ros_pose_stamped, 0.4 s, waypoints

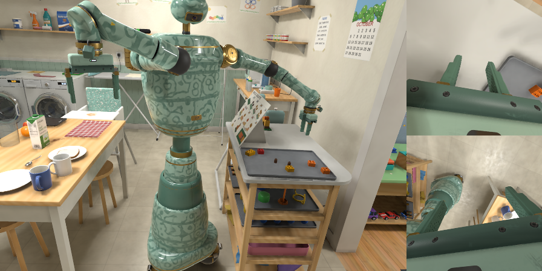R 336 -485 422, 0 0 -100, 0 -100 0, 110. L 302 676 96, -1 1 -100, 92 -38 -1, 46. Base. Camera 1123 -635 610, -76 53 -37, 56 83 5
right_pose: {position: {x: 0.3360, y: -0.4845, z: 0.4224}, orientation: {x: -1.000, y: 0.000, z: 0.000, w: 0.000}}
right_gripper: {position: 0.1100}
left_pose: {position: {x: 0.3024, y: 0.6760, z: 0.0958}, orientation: {x: -0.831, y: -0.557, z: 0.004, w: 0.006}}
left_gripper: {position: 0.0464}
base: {forward: 0.0000, left: 0.0000, turn_left: 0.000}

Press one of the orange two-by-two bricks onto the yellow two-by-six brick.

right_pose: {position: {x: 0.3361, y: -0.4844, z: 0.4224}, orientation: {x: -1.000, y: 0.000, z: 0.000, w: 0.000}}
left_pose: {position: {x: 0.3025, y: 0.6760, z: 0.0958}, orientation: {x: -0.831, y: -0.557, z: 0.004, w: 0.006}}
base: {forward: 0.0511, left: -0.0334, turn_left: -0.104}
